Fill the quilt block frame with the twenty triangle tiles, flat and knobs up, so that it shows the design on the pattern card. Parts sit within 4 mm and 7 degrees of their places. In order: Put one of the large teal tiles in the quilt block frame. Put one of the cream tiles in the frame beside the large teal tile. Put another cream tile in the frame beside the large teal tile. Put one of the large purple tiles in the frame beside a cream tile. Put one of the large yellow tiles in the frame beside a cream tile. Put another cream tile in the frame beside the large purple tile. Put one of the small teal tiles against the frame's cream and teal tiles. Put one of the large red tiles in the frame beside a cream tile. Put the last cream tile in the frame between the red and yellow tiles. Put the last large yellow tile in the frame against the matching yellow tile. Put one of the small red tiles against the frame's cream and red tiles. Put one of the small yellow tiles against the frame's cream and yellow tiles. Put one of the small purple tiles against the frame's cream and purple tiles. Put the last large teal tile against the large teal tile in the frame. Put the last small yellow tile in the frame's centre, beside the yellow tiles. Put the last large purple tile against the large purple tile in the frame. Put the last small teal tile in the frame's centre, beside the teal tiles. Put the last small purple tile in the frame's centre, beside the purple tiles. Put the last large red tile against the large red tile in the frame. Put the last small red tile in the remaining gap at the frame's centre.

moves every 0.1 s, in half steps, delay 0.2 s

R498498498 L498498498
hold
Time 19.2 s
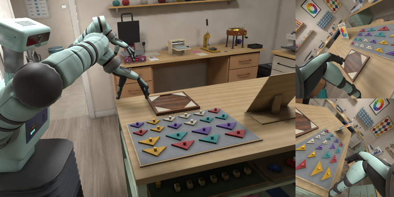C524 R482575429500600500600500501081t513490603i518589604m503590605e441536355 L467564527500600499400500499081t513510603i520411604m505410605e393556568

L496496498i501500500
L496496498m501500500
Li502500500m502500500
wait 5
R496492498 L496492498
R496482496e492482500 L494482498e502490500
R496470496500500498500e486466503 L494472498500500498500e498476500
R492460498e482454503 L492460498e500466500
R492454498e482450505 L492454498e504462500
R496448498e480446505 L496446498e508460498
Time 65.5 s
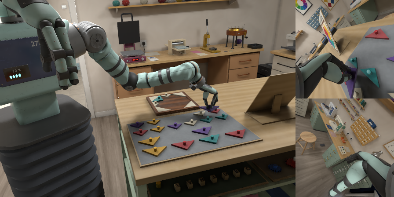C524 R465523328499600500563501422081t513490603i518589604m503590605e377477331 L566617490500600500400500500004t512471605i520456606m505453605e473585505

L448498602499524502500e448468556
L448496602499522502500e453470547
L448496602500522500500e459470542
L448498602502524501500e465470536
L448498601502524501500e475472528
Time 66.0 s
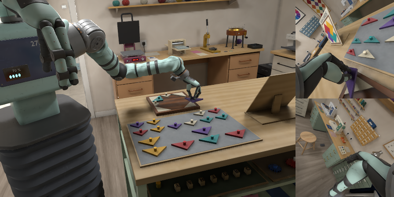C524 R465523328499600500563501422081t513490603i518589604m503590605e377477330 L552617518500600500403500522004t512471605i520456606m505453605e458577522

L448498600500524500500e483474522
L454502589500520500500e493480517
L462504572502516501500e504488509
L473508550501512502500e507492504
L483508529501508502500
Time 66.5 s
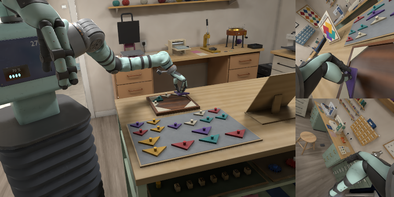C524 R465523328499600500563501422081t513490603i518589604m503590605e377477330 L539618544501600500409501542004t512471605i520456606m505453605e452570530

L490504514
Li500500499m500501499
Lt502494498i500500499
Li500500499
Li500500499
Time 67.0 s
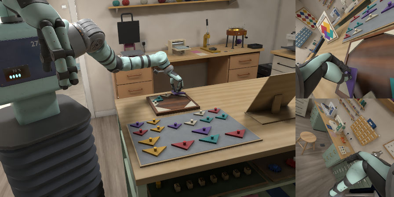C524 R465523328499600500563501422081t513490603i518589604m503590605e377477331 L536620550500600500412500547004t512471605i520456606m505453605e453569530

Li500499499
L501496498
hold
hold
hold
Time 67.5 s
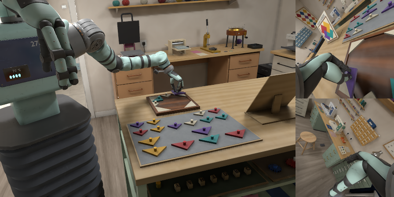C524 R465523328499600500563501422081t513490603i518589604m503590605e377477331 L536620550500600500411500547004t513471604i520456606m505453605e453569530

L499508498501498498500
L497516495501494498500
L497518495
L499516498
L499512502
L499508504
